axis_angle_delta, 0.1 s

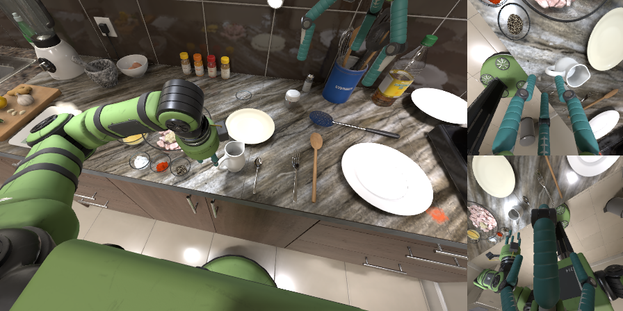R 431 -87 1278, 0 0 -100, 0 -100 0, 102. L 389 139 1018, 27 -1 -96, 96 -2 27, 37. Camera 121 15 1429, 57 12 -81, 20 -98 0

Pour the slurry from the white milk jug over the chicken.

right position: 0.0 0.0 0.0; rotation: 0.89 0.35 -0.28 0.1
left position: 0.1 -2.0 -1.2; rotation: 0.81 -0.14 -0.57 21.2
